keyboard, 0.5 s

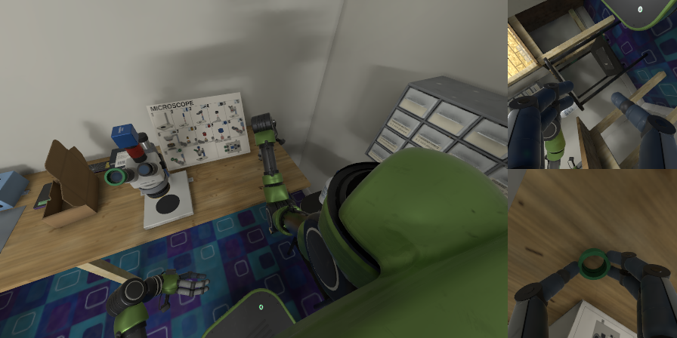R 60 601 648, 0 100 0, -39 0 -92, 33, tips 0 -24 144, 12 27 146, -12 25 146. L -186 759 140, 91 40 12, -40 75 53, 51, tips 0 34 146, 12 -33 147, -12 -33 147. Base. Camera 1400, 0 73 68, 100 0 0

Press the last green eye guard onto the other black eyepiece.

R> a56 r71 s64 i5 l11 x15
